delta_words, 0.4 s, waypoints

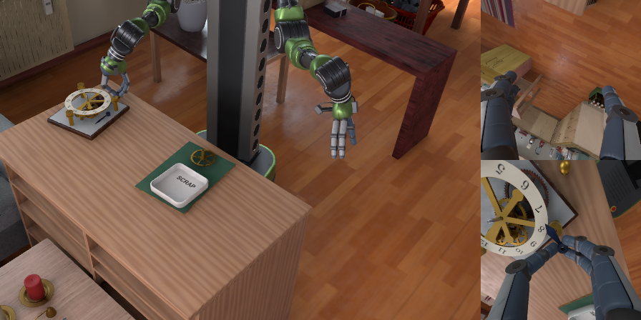R -401 1161 1643, 0 100 0, 92 0 40, 5, tips 0 -12 145, 12 10 146, -12 11 146. L 355 1016 1205, 15 88 -45, 48 33 81, 126, tips 0 75 145, 12 -74 147, -12 -74 147. Base. Camera 2073, 3 67 74, 100 -4 0

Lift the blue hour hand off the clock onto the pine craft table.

R right 84 down 59 tipaway 1 ccw 1 tipright 2 close 5t500507497i500495498m500493497 L left 1 up 1 tipaway 0 B500500500
